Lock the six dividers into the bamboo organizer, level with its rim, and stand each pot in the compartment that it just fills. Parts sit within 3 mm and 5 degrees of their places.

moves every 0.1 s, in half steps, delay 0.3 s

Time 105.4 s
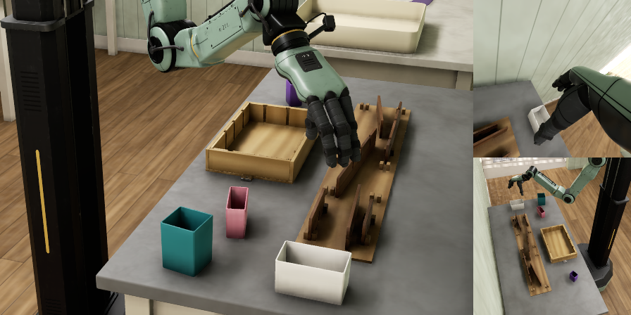C525 R544628537516599494537488408115t519487648i527625649m505626650r484626645e471614627

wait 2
Ri501500500m501500500r500488501
Ri502500500m502500500r500451492
Ri503500500m502500500r502429465
Rm502500500r503439437
Rr503470444
hold
Rr500500491
Ri500499500
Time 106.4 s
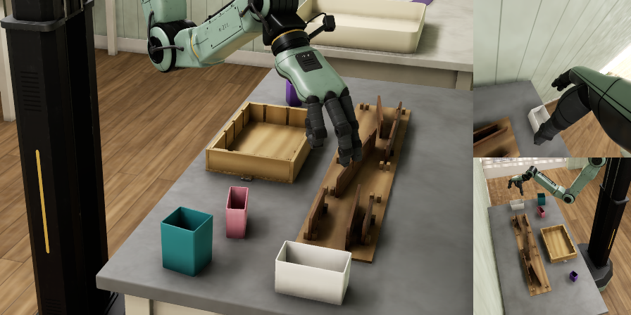C525 R544628537516598494537488408115t519487647i530625649m508626650r486550598e471614627

R504502507500498500500t500504501i500494501m500496500
R511502517500496500500t500507501i500491501m500493500r500500499
R522506538498492497500t500510501i500489500m500490500
R535510561497488495500t500510500i500489500m500489500
R546516578494484494500t500510500i500489500m500489500
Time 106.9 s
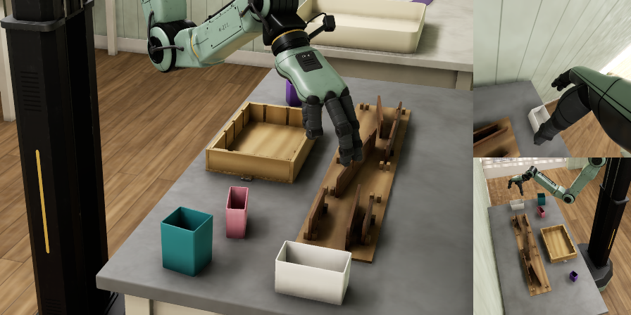C525 R544628538516599494538488408114t520489648i530621650m508624650r487548580e471615627

R552516588491482494500t500511500i501490500m500489500
R554520594490482492500t500511500i501489500m500489500
R554520594487482492500t500512500i500489500m500489500
R551520593487482492500t500511500i500489500m500489500
R550520594488482493500t500510500i500489500m500489500
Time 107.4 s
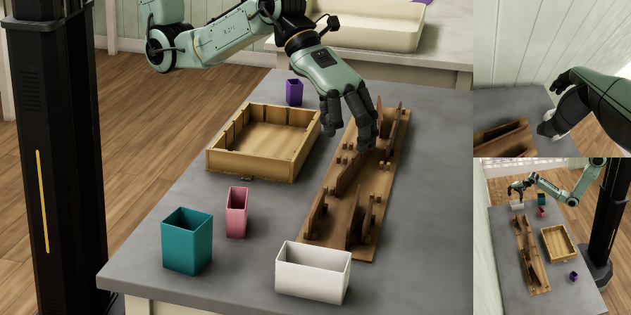C525 R556631557522597490549481415081t520505649i531603650m508607650r486548580e467619640

R550522594490482495500t500510500i500489500m500489500
R548522595491480494500t500509500i500489500m500489500
R546522596494480494500t500509500i500494500m500489500
R544522596498482497500t500510500i500495500m500495500
R544520596500482500500t500503500i500497500m500495500
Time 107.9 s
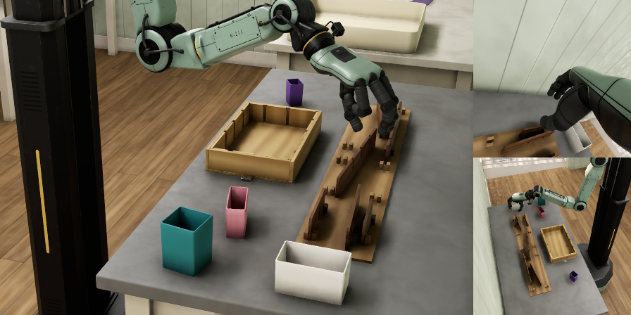C525 R571637583530594483561468428048t520521649i531586650m508590650r486548580e460622651

R542522597503480501500t500504500
R540522598507480500500t500502499i500498499
R535522597509480503500t500509498i499495499m500496499r500500498
R534522595512480504500t500502500i500501500m500499500r500500501
R533524598516480506500t500503500i500499500m500498499r500500499
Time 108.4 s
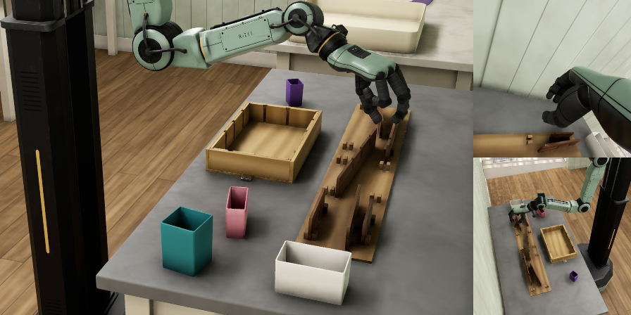C525 R583643610533593487573466440030t520530649i531579650m508580650r486548580e460622656

R533522598517480508500t500497501i500503500m500501500r500500501
R530522597520480508500i500501500
R526526595521480510500
R526526595520480508500
R526530598520480508500
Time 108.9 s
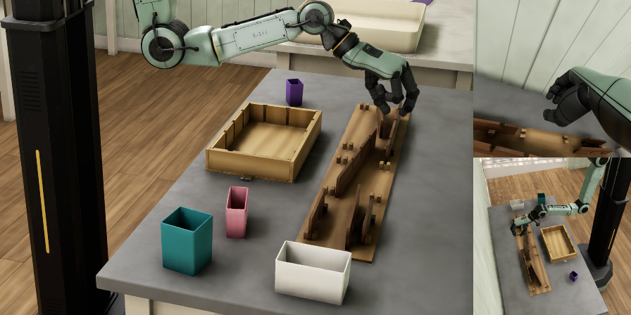C525 R592649638529596505584477452025t520534648i531578649m508578649r486548579e466621657

R525534596521480510500
R520538585517482508500
R515540571513484506500
R511538550509490503500
R506532524506494501500
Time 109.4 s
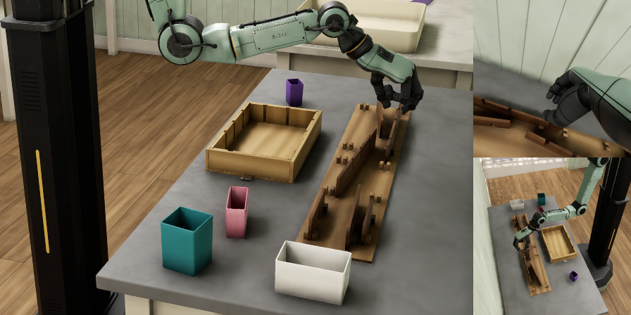C525 R599658666517595526594493465027t520533649i531579650m508579649r486548580e475619659

R503524508
R502516499
R502510499
hold
hold
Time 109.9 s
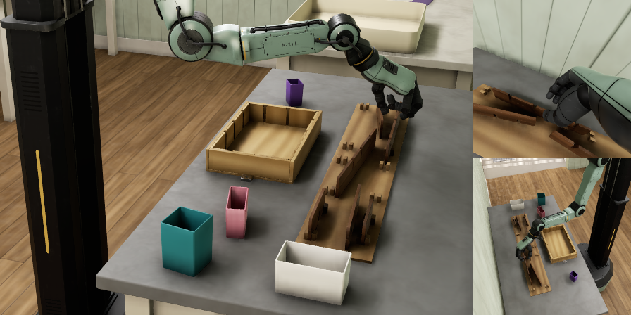C525 R601667676513594532596497472027t520533649i531579650m508579649r486548580e477618660

hold
hold
R500512500t500502500i500499500m500499500
R500526500498502501500t500505500i500496500m500496500
R502540499
R503544501t500504500i500496500m500496500
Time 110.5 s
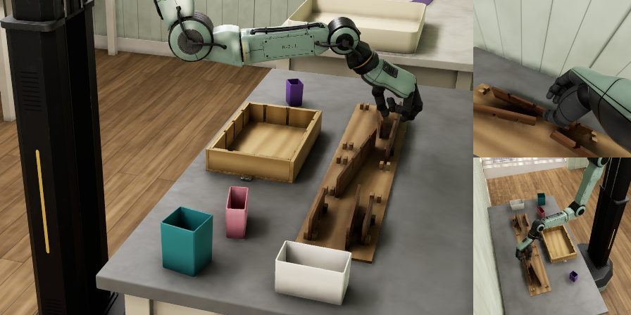C525 R601668675513594532596496472027t520533649i531579650m508579649r486548580e477618660

R500536500t500504500i500496500m500496500
R498524501t500504500i500496500m500496500
R500512500t500504500i500496500m500496500
Rt500504500i500496500m500496500
Rt499504500i500496500m500496500
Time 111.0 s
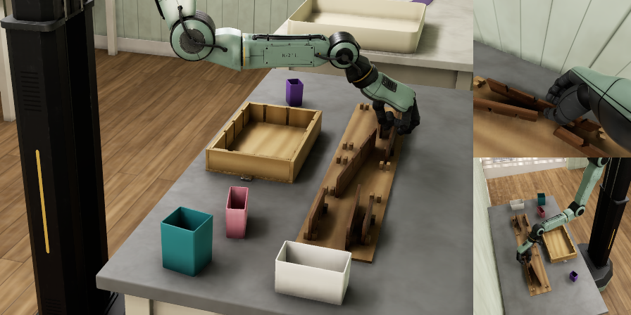C525 R601678675513594532596497471015t520539649i531573650m508573649r486548580e478618660

Rt499504500i500496500m500496500
Rt500504500i500495500m500496500
Rt500499500i500495500m500498500
Rt500504498i500499499
Rt501511496i499497498m500497498r500500498
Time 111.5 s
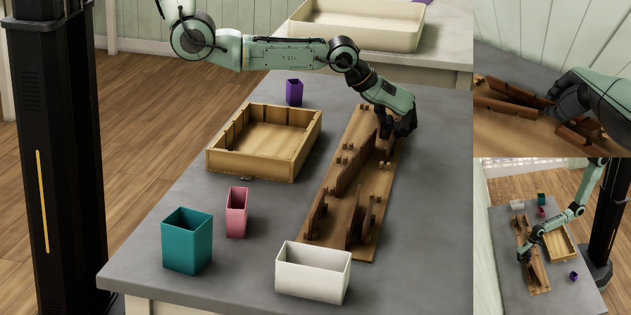C525 R601679675513594532596497471004t519544649i531568650m508567650r486548580e478618660

Rt502518494i498496497m500494496r500500496
Ri498493497
Rm499493497r500500496
Rm499493497r500500497
Rr500500497
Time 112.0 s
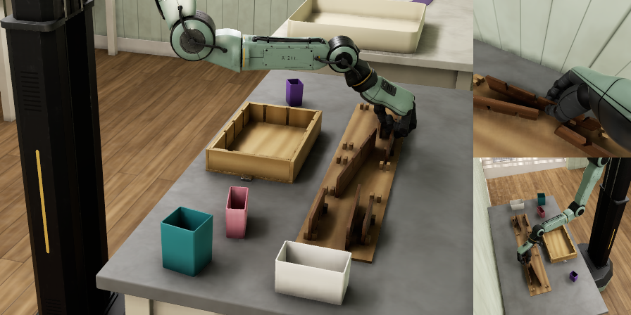C525 R601679675513594532596497471001t520546648i530567649m508566649r486548577e478618660

Rr500501497
hold
Rr500501497
hold
Rr500501497
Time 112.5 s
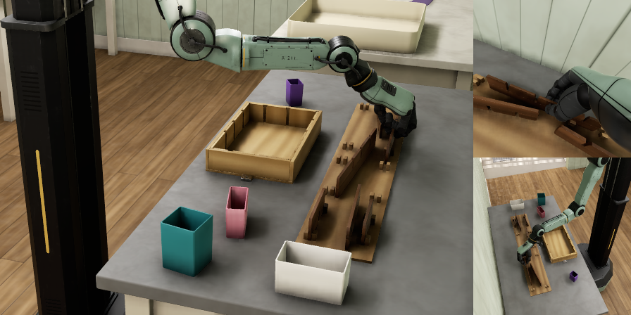C525 R601679675513594532596497471001t520547648i530567649m508566649r486549572e478618660

hold
R499498498
R499490498t501514495r500502499
R498480501
R498462501
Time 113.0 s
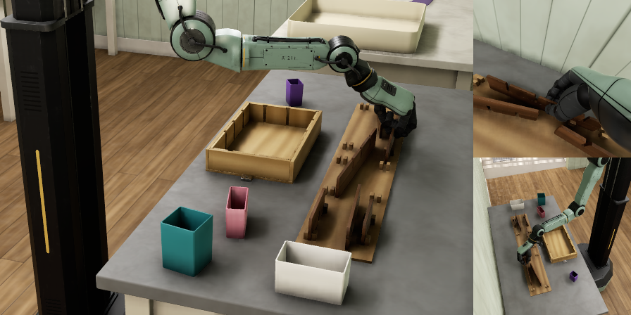C525 R601679675513594532596497471001t520547648i530567649m508566649r486550568e478618660

R500446500
R500440500
R500442500
R501456502
R501474502
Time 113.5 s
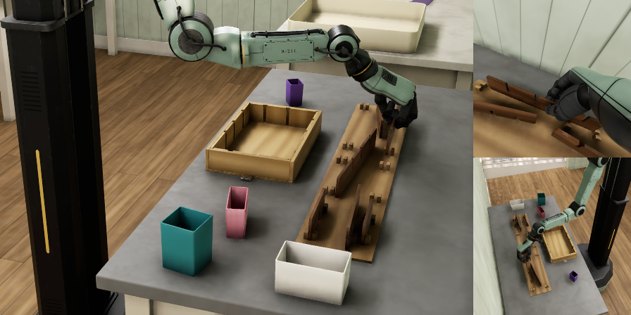C525 R601669675513594531596496471001t519546648i530567649m508566649r486552567e477618660

R500490500
R502496499
hold
hold
hold
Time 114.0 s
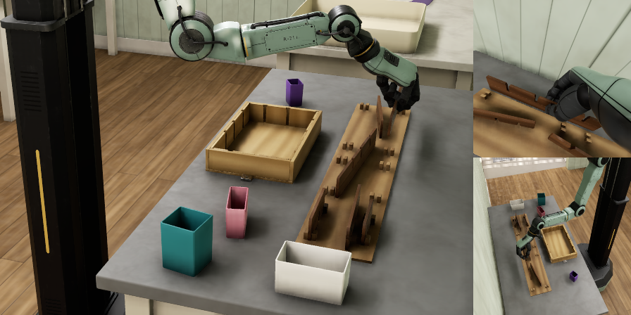C525 R601661676513594531596497471001t519546648i530567649m508566649r486552567e478618660

B493500500
B482500500
B471500500
B461500500
B452500500
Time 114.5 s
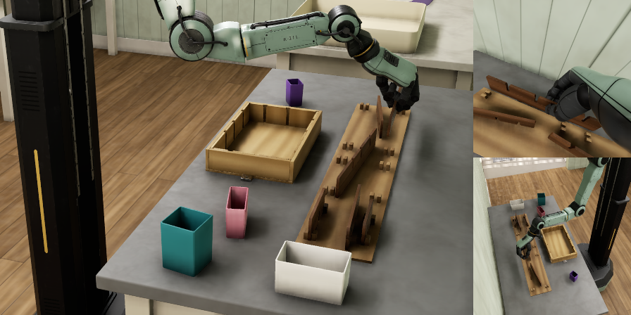C525 R599662676512594532596497471001t519546648i530567649m508566649r486552567e475618661

B447500500
B446500500
B447500500
R500500500 B451500500
B458500500
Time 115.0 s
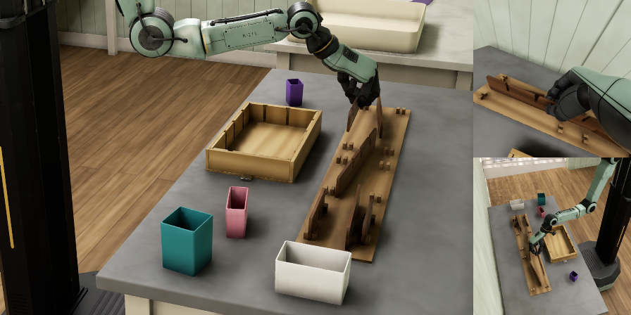C525 R572661681513594532596497471001t519546648i530567649m508566649r486552567e449618666

B467500500
B479500500
B491500500
hold
hold
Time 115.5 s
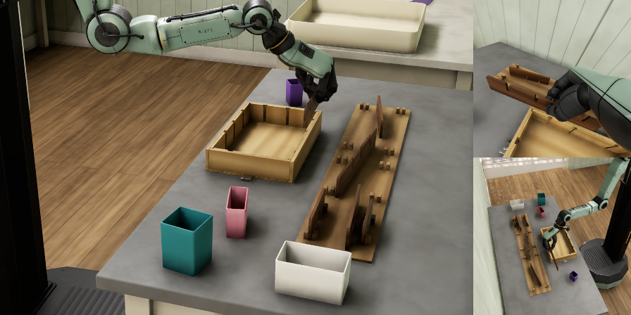C525 R551660686513594531596496471001t519546648i530567649m508566649r486552567e428618670

hold
hold
R489496490
R480494477
R464492459502500499500
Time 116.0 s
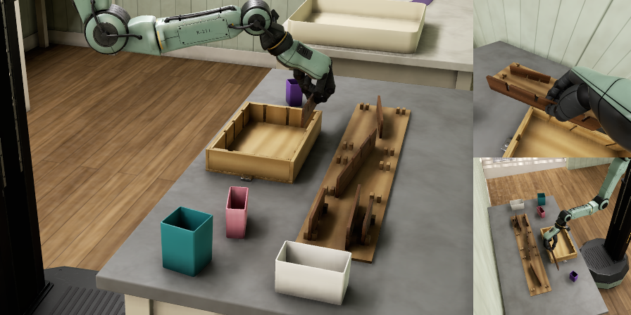C525 R551661686513594532596497471001t519546648i530567649m508566649r486552567e428618670

R445490441503500498500
R429488432504500499500
R424488428504498499500
R429498432503498498500
R438506442m500492496
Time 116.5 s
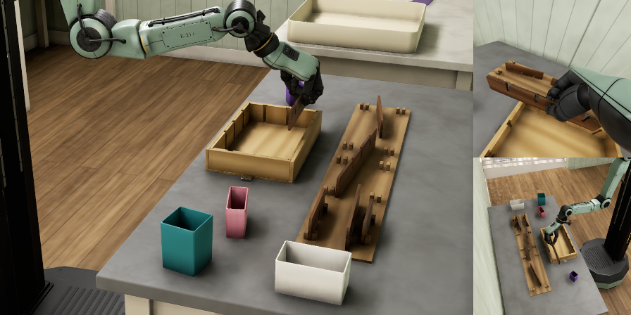C525 R539658673514593533596496471001t519546648i530567649m508566649r486552567e417621668

R455514460
R474520479501500502500
R489518490
R498514497
hold
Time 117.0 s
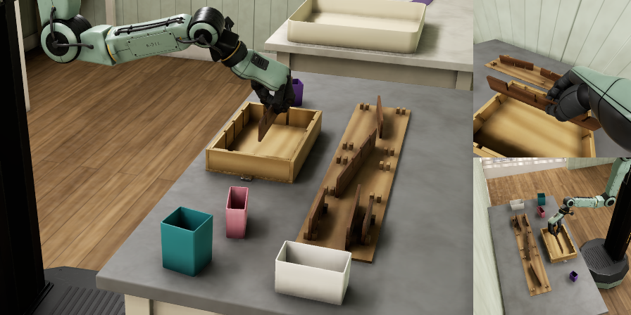C525 R525660660515592535596495472001t519546648i530567649m508566649r486552567e404623667

R500502500
hold
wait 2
R499508498501500497500
R499516498501500494500
R499516498
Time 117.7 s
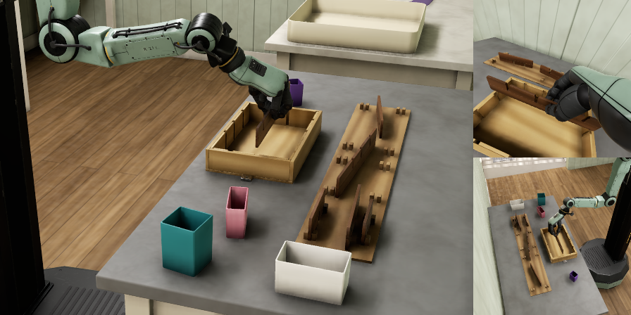C525 R524662659514592535596496472001t519546648i530567649m508566649r486552567e404623667

R499510498502502499500
R500510500502502499500
R500514500502500499500
R500514500
R501512497502500499500
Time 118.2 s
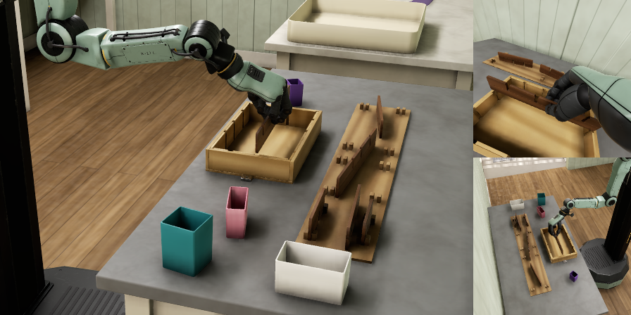C525 R524665659517592536595494471001t519546648i530567649m508566649r486552567e402623668

R499508496
R498504494
R499504498497500499500
R500506500494500502500
R500506500492500503500
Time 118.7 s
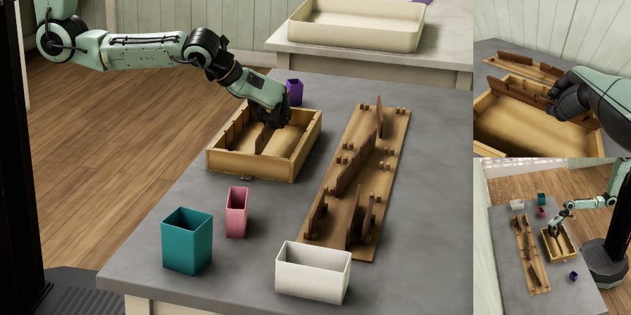C525 R524668659517591537595494471001t519546648i530567649m508566649r486552567e402623668

R501506502492500503500
R501508502492500503500
R501506502494500502500
R499504503496500501500
hold
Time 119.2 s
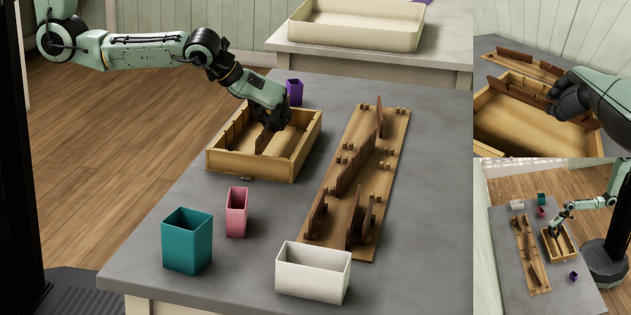C525 R524670659516593532596494472001t520546648i530567649m509566649r486552567e402623668

hold
hold
hold
R501500502
R503502505
R501510502506500498500
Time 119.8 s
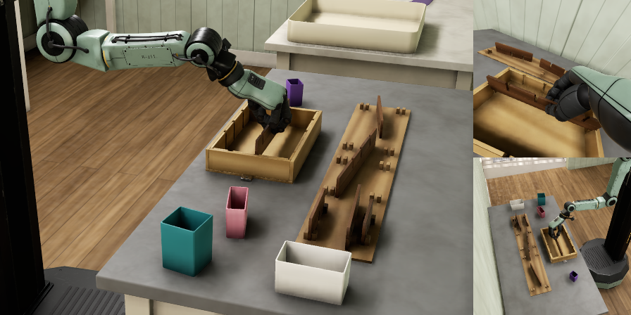C525 R524671659515594529596493472001t520546648i530567649m509566649r486552567e402623668

R498516497512500497500
R498514494
R498506494
R498504497498500501500
R500506500494500502500
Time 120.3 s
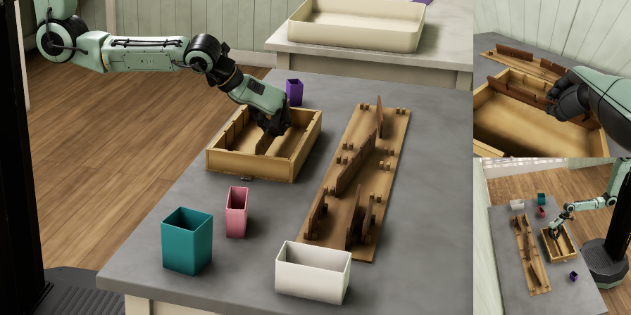C525 R524674659517592534596494471001t519546648i530567649m508566649r486552567e402623668

R501508502492500503500
R501506502494500502500
R501504504
R500502507
R501504504502500499500
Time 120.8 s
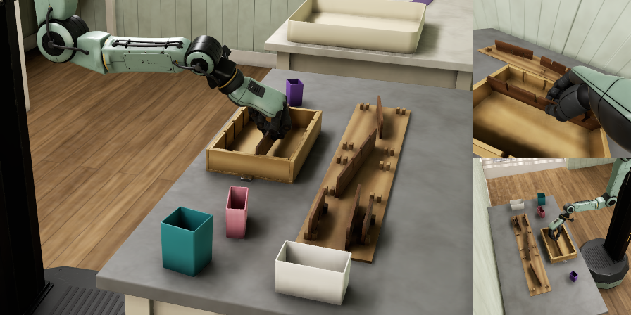C525 R525676659515594530596494472001t520546648i530567649m509566649r486552567e402623668

R500508500506500498500
R499512498508500497500
R499510498506500498500
R498508497
R499504496500500500500
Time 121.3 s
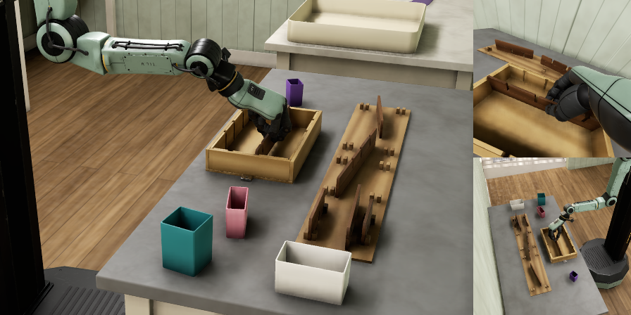C525 R525677659516593533596493472001t519546648i530567649m508566649r486552567e402623668

R500504500496500501500
R501506502
Rt501513496i499494498m499492496
hold
hold
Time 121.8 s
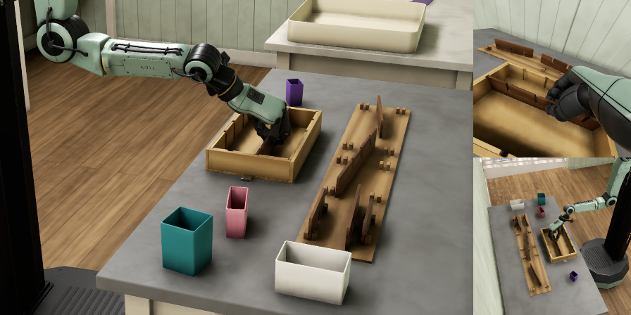C525 R524679659516593533596493472001t520546648i530567649m508566649r486552567e402623668

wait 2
Rt500507498i500497499m499496498
R500500500t500500499i500499500m500499500
Rt500499500i500501500m500501500
hold
Rt500499500i500502500m500501500
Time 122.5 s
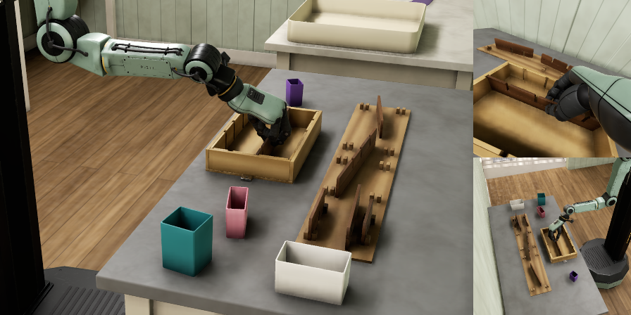C525 R524679659516593533596493472002t519546648i531567650m508566649r486552567e402623668

Rm500501500
Rt500495500i500505500m500506500r500500501
Rt500494500i500505500m500507500r500498505
Rr500499506
Ri500502500r500499506
R500498500t500498500i500502500r500499506
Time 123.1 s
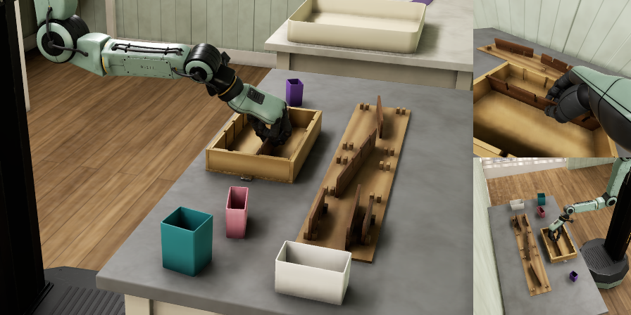C525 R524679659516593533596493472013t519540648i531572650m508572649r486552569e402623668

R500486500t500495500i500505500m500504500r500498505
R500472500r500498505
R504452499
R513438494497502499500
R538444478489504498500
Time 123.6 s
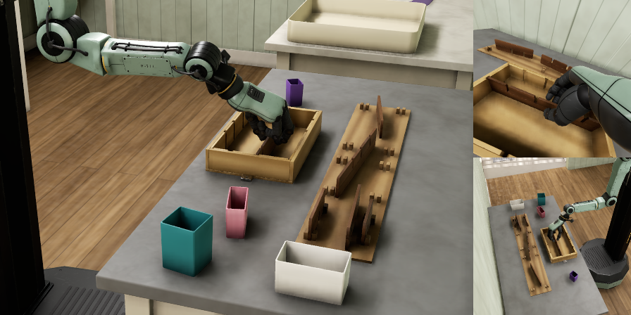C525 R524676659516593532596493472024t519534648i531578650m508578649r486549578e402623668

R566460462480508494500
R581474452473510491500
R584484450471510488500
R585490451479510490500
R587494455491508494500
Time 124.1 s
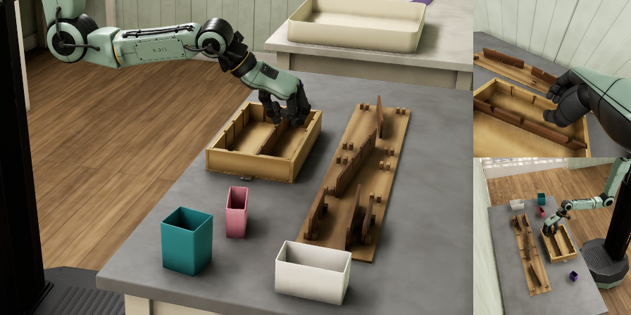C525 R537663651522596518594485468026t519533648i531579650m508579649r486548580e412622666

R588498459508506502500
R585504461520504508500
R576506467525504512500
R563508473525502512500
R549512480520502508500
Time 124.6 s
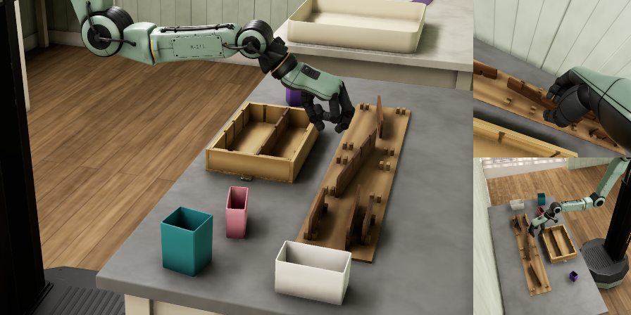C525 R562662639523596516591484462027t519533648i531579650m508579649r486548580e436614659

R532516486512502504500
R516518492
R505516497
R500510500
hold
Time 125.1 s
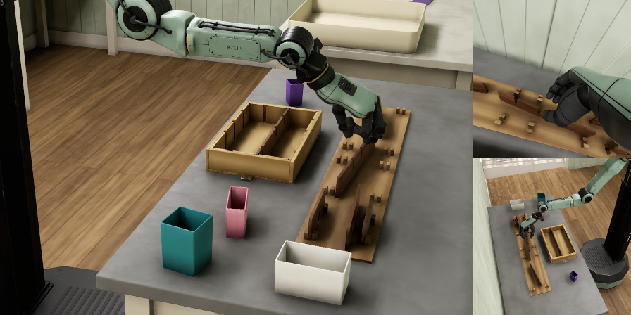C525 R573666635516594530592497460027t519533648i531579650m508579649r486548580e453603651

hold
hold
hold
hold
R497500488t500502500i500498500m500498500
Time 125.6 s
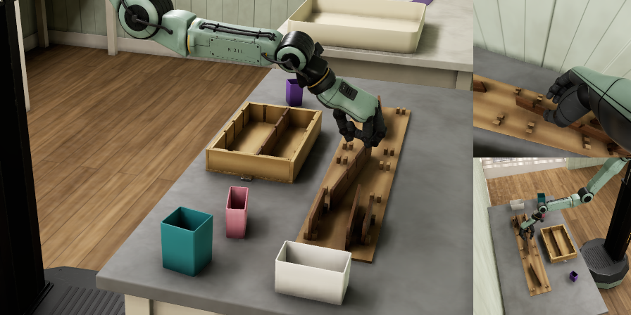C525 R573667635517594530591496460027t519533648i531579650m508579649r486548580e453603651

R492502474t501500500i500501500m500500501
R487504458t501505500i500498500m500498500r500500499
R483506449t500500501i500499500m500499500r501500500
R483514449t500503500i500496500m500497499r500500501
R485522459t500504499m500496499r500500499
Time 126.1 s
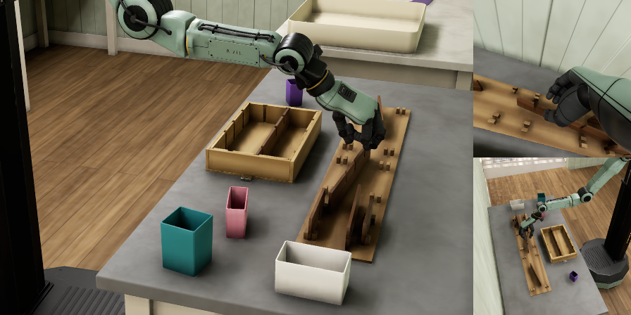C525 R572668629517594530591496460025t520535648i531578650m508578650r486548580e453603649

R492534477t500501500i500499500m500499500r499500500
R497542492t500502500i500499500
R500534500t500507498i499497499m500498499r500500498
R500520500t500501500i500499500m500499500r501500500
R498510501t500498500r500500501
